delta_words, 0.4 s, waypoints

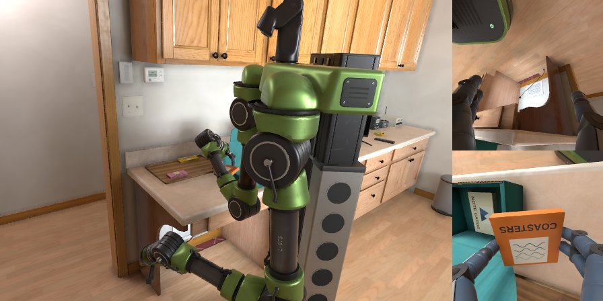R 32 545 1310, 26 94 23, -66 35 -66, 84, tips 0 -49 145, 12 53 146, -12 52 146. L -191 726 825, 8 82 57, -99 0 13, 126, tips 0 75 145, 12 -74 147, -12 -74 147. Base. Camera 1413, 2 32 95, 100 -5 0

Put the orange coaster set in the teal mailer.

R right 145 up 16 away 101 tipnear 4 cw 5 tipleft 23 close 14t500519499i500484500m500481500 L right 1 away 1 tipaway 0m500500500 B500500500
